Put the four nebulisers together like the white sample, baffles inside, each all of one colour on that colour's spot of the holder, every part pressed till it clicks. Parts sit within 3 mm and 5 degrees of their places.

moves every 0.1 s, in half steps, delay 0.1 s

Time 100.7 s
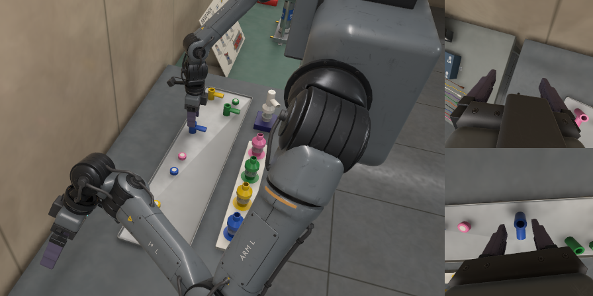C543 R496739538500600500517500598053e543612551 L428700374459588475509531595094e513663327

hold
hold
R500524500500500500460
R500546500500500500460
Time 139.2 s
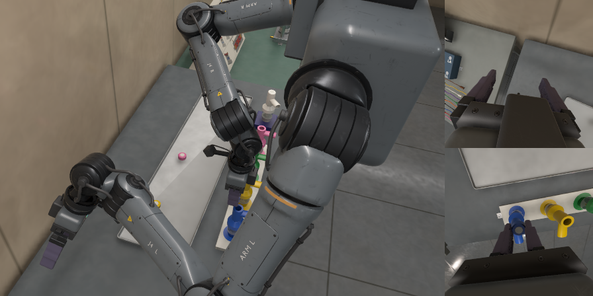C543 R531714426500600501526500597027e497619484 L428700374459588475509531595094e513662327

R508504490
R503502497
hold
hold
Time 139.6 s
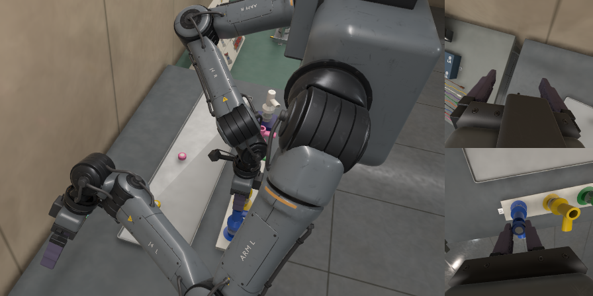C543 R532715424500600501526500597027e497620483 L428700374459588475509531595094e513663327

R500506500
R499514501
R499516501
R500514500
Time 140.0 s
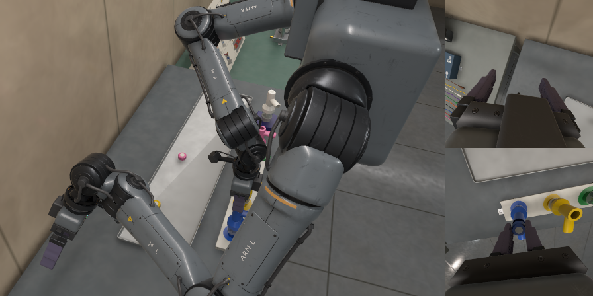C543 R532717424500600500526500597027e498621483 L428700374459588475509531595094e513663327

R500514500
R500514500
R500512500
R500514500
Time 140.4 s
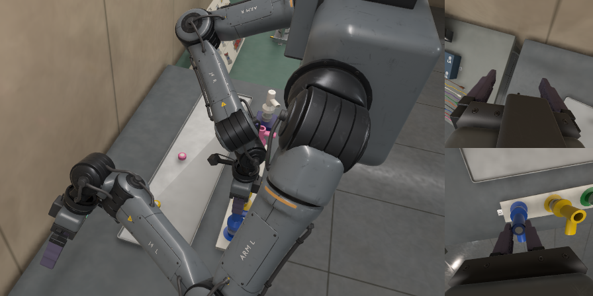C543 R532719424500600500526500597027e498622483 L428700374459588475509531595094e513663327

hold
hold
R500508500500500500525
R500502500
hold
